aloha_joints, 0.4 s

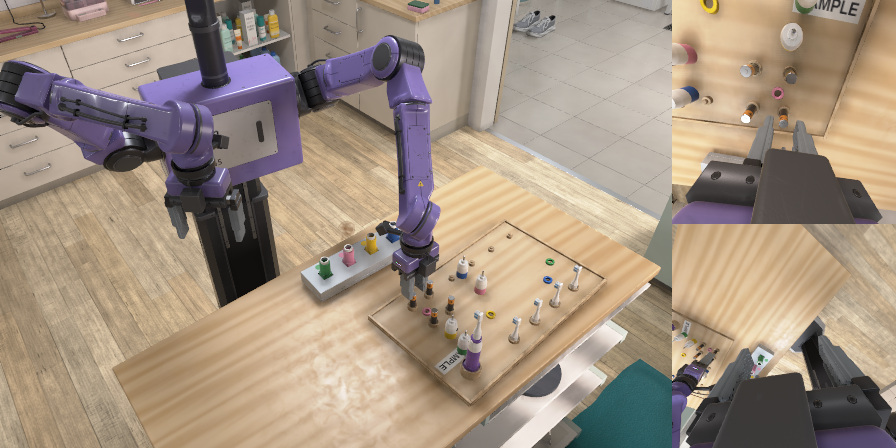R joints 152 28 46 94 109 104 -137, 475 -159 366, 0 0 -100, -57 -82 0, 94. L joints 127 19 20 89 -24 -55 51, 553 230 77, 0 0 -100, 18 -98 0, 30. Torso joints 787. Base. Camera 1244 -270 1004, -69 32 -65, 46 89 -5
[2.212, 0.324, 0.352, 1.559, -0.417, -0.955, 0.892, 0.32, 2.658, 0.497, 0.795, 1.637, 1.894, 1.812, -2.386, 1.00, 0.787, 0.000, 0.000, 0.000]

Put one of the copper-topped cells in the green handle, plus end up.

[2.182, 0.318, 0.345, 1.552, -0.431, -0.922, 0.883, 0.32, 2.659, 0.498, 0.795, 1.638, 1.894, 1.811, -2.385, 1.00, 0.787, 0.000, 0.000, 0.000]
